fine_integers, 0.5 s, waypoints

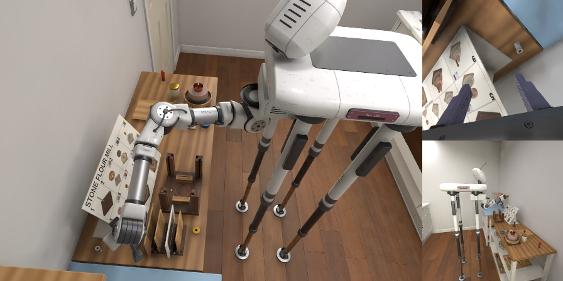R 676 430 169, 41 -30 -86, 57 82 -2, 68. Base. Camera 387 745 1073, 1 -63 -77, -100 -8 5
67622,42959,16856,7792,25139,-2312,6802,0,0,0

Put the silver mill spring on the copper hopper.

69747,45381,13261,7757,25157,-2230,6802,-10,-25,-1
